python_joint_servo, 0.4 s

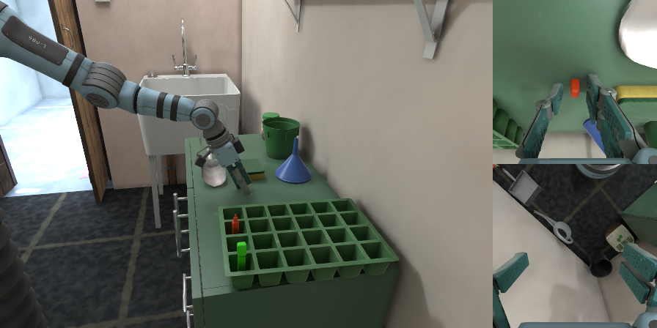R joints 70 0 45 0 -115 0, 553 -212 251, 0 0 -100, 0 100 0, 120. L joints 29 43 39 31 -54 15, 421 619 28, 30 30 -91, -71 70 0, 34. Torso joints 413. Camera 854 -14 472, -50 75 -44, 83 56 1
right.servo_j([1.216, 0.001, 0.792, 0.000, -2.008, -0.001])
right.gripper.move(0.120)
left.servo_j([0.502, 0.748, 0.676, 0.545, -0.944, 0.263])
left.gripper.move(0.034)
torso.move(0.413)

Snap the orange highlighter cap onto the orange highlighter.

left.servo_j([0.507, 0.747, 0.668, 0.543, -0.941, 0.259])
left.gripper.move(0.000)
